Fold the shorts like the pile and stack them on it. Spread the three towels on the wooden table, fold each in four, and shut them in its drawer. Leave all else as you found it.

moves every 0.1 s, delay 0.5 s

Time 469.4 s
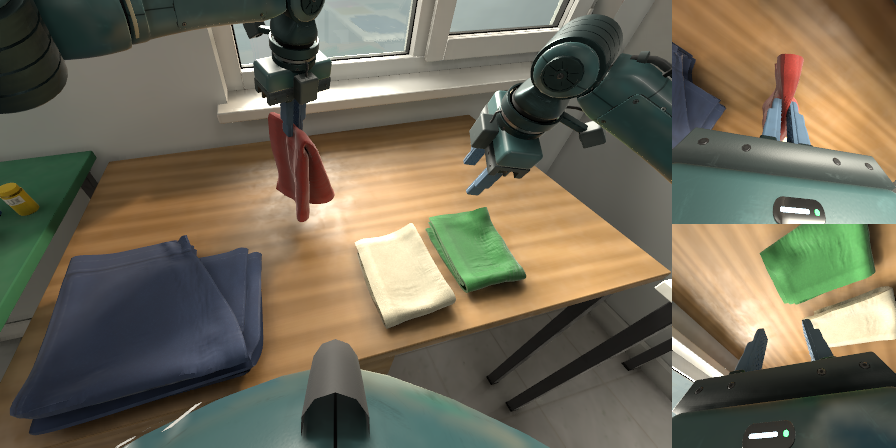C546 R558575350493593535490534407050e613554286 L480567373485597519578500562010e438513307 E500546

L501500491500485500500
L501500491500485500500
L501500490500485500500
L501500490500485500500e501495497
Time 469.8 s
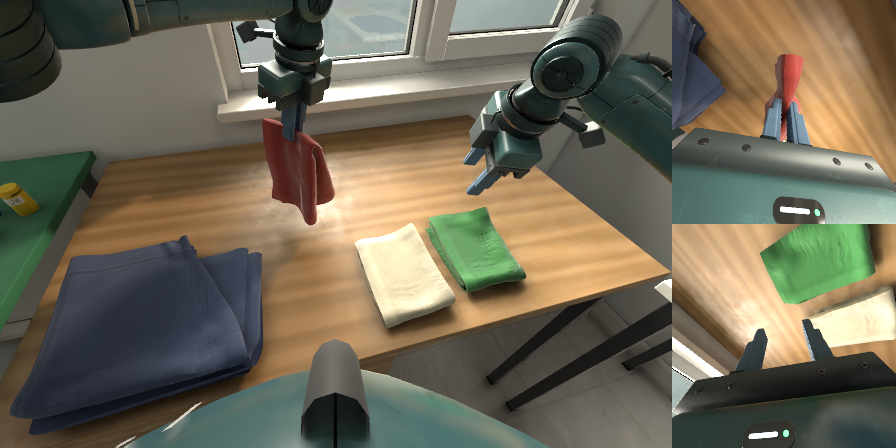C546 R558575350493593535490534407050e613554286 L480567369481597515561500579010e439510306 E500546

L501501490500485500500
L501501491501486500500
L501501491501486500500
L500501490500485500500
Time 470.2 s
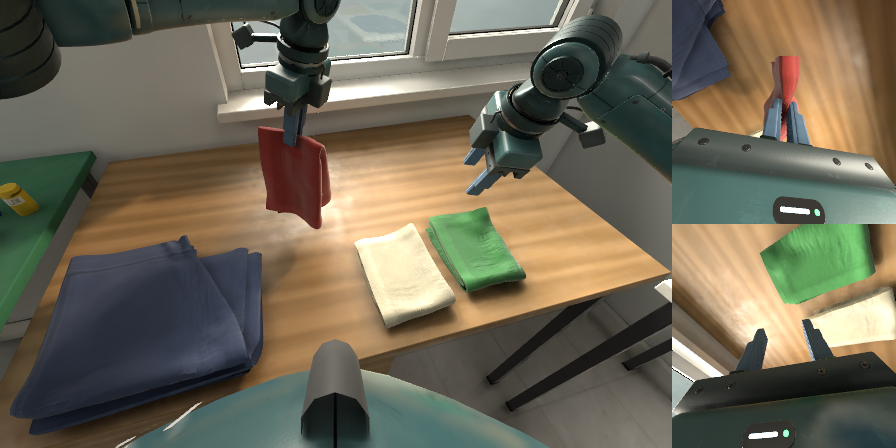C546 R558575350493593535490534407050e613554286 L481567364478597511541499591009e439509306 E500546

L501501490500485500500
L501501491501485500500
L501502491501485500500e500495498
L501503490501485500500
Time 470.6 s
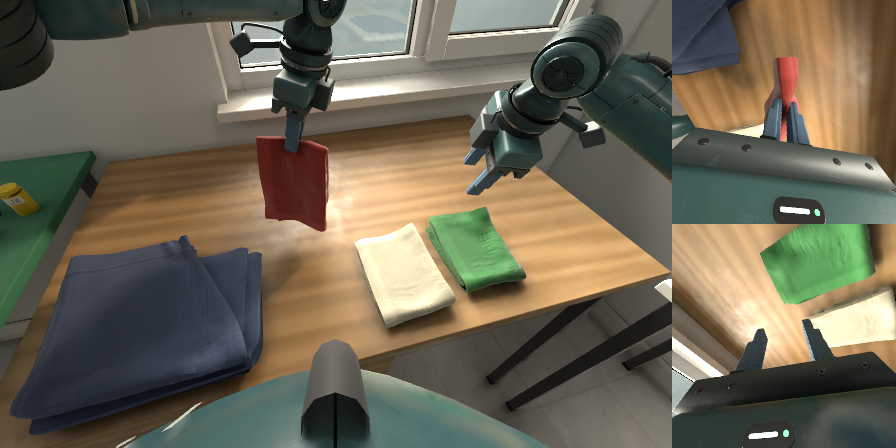C546 R558575350493593535490534407050e613554286 L481567360476597507520498598009e440508306 E500546

L502503490501486500500
L501503492500487500500
L500501495500491500500
hold
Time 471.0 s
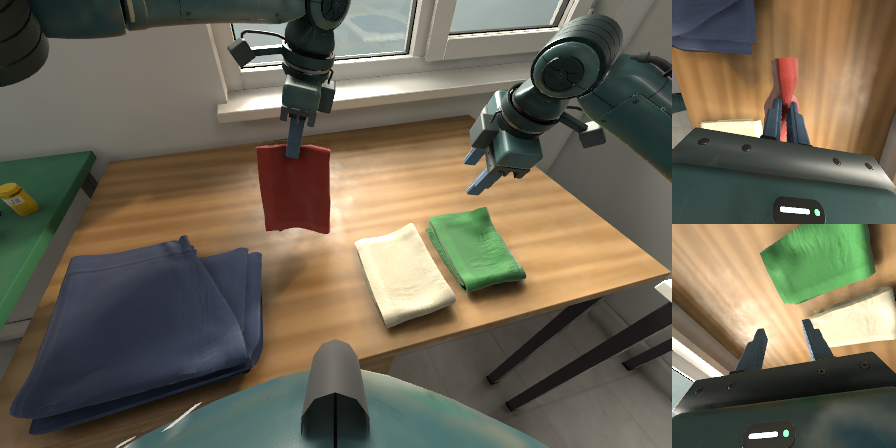C546 R558575350493593535490534407050e613554286 L482568356475597502497497600009e439507305 E500546

hold
hold
hold
hold
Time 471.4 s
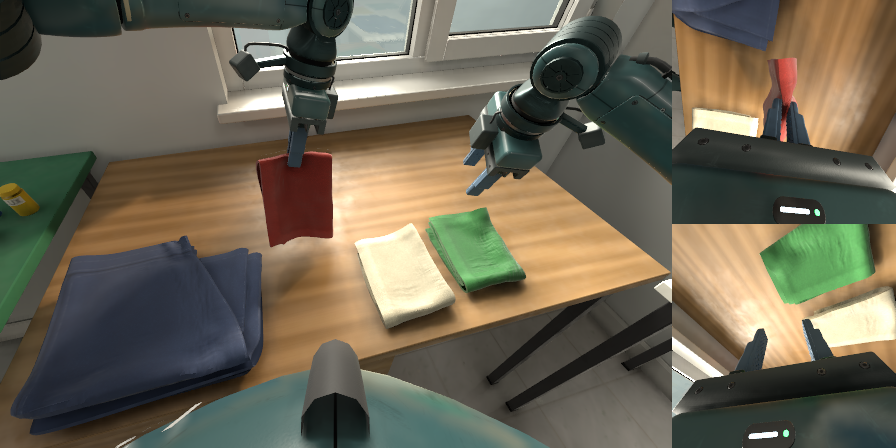C546 R558575350493593535490534407050e613554286 L482569352475597498476496597009e439506305 E500546

hold
hold
hold
hold
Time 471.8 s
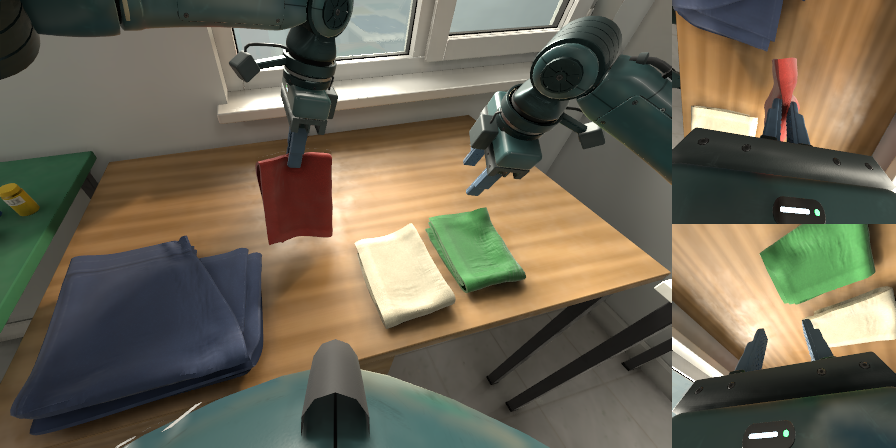C546 R558575350493593535490534407050e613554286 L482569352475597498475496597009e439506305 E500546

hold
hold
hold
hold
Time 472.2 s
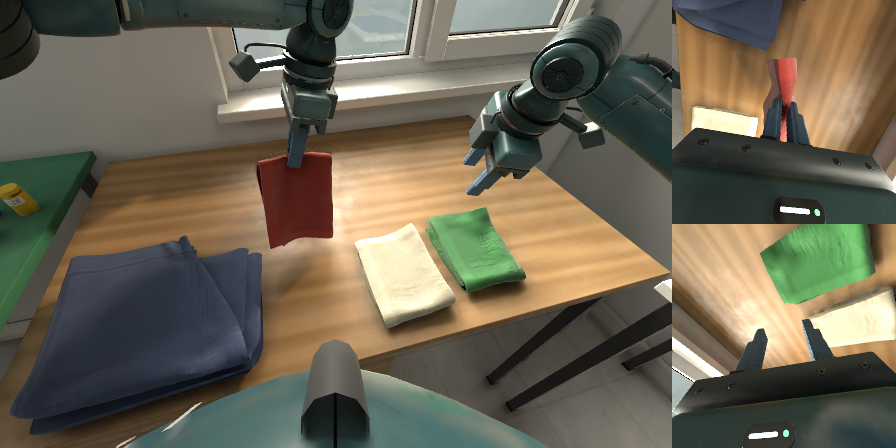C546 R558575350493593535490534407050e613554286 L482569352475597498475496597009e439506305 E500546

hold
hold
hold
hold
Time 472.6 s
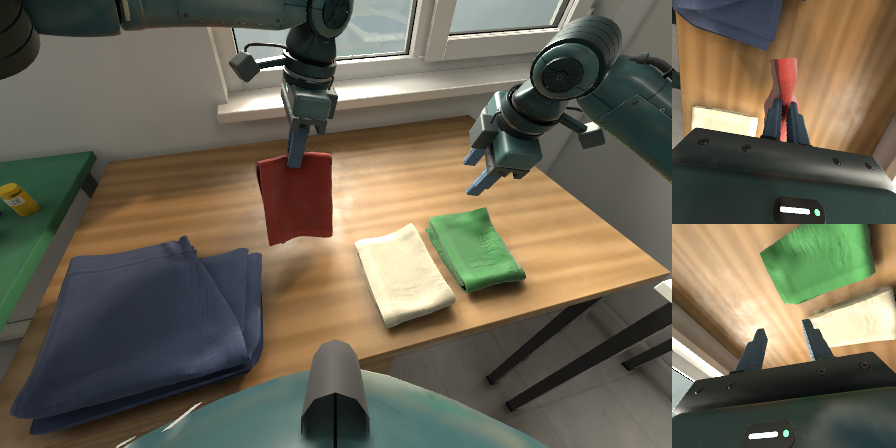C546 R558575350493593535490534407050e613554286 L482569352475597498475496597009e439506305 E500546

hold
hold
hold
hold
